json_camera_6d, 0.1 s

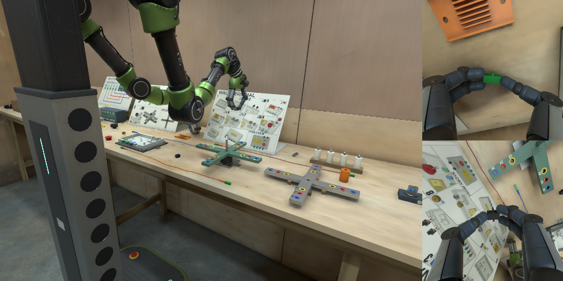R 124 -163 1113, -1 95 31, -87 15 -47, 15, tips 0 -17 145, 12 15 146, -12 17 147. L -111 -44 1413, -2 94 34, -54 -30 79, 22, tips 0 20 129, 12 -20 131, -12 -18 130. Base. Camera 412, 0 -95 -32
{"right": {"position": [0.124, -0.163, 1.113], "rotation": [0.491, 0.274, -0.827, -0.871, 0.149, -0.468], "gripper": 0.015, "thumb": [0.000, -0.017, 0.145], "index": [0.012, 0.015, 0.146], "middle": [-0.012, 0.017, 0.147]}, "left": {"position": [-0.111, -0.044, 1.413], "rotation": [-0.841, 0.170, -0.514, -0.541, -0.297, 0.787], "gripper": 0.022, "thumb": [0.000, 0.020, 0.129], "index": [0.012, -0.020, 0.131], "middle": [-0.012, -0.018, 0.130]}, "base": [0.000, 0.000, 0.000]}

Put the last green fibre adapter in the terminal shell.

{"right": {"position": [0.124, -0.163, 1.113], "rotation": [0.491, 0.274, -0.827, -0.871, 0.149, -0.468], "gripper": 0.001, "thumb": [0.000, -0.012, 0.143], "index": [0.012, 0.013, 0.145], "middle": [-0.012, 0.011, 0.145]}, "left": {"position": [-0.111, -0.059, 1.408], "rotation": [-0.841, 0.170, -0.514, -0.541, -0.297, 0.787], "gripper": 0.020, "thumb": [0.000, 0.019, 0.129], "index": [0.012, -0.018, 0.130], "middle": [-0.012, -0.018, 0.130]}, "base": [0.000, 0.000, 0.000]}
